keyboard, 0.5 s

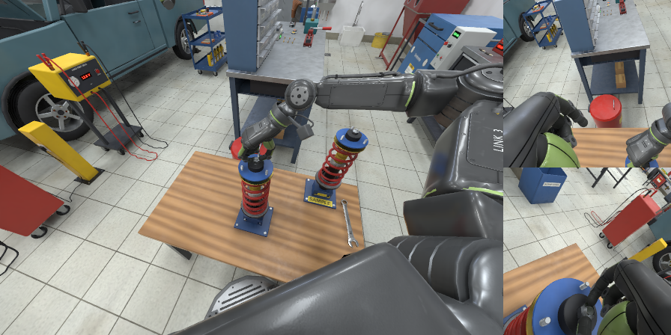R 13 391 351, 1 100 0, -99 1 -14, 6, tips 18 32 106, 18 62 108, 7 44 64, -9 41 57, -21 41 52. L -97 20 294, 37 93 5, 14 0 -99, 44, tips 15 -6 124, 15 -87 126, 6 -43 74, -10 -40 66, -22 -39 60. Base. Camera 1423, 0 77 64, 100 0 0

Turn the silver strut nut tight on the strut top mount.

R> d2 f1 s1 e36 x6 middle 0 1 -1 ring -1 1 -1
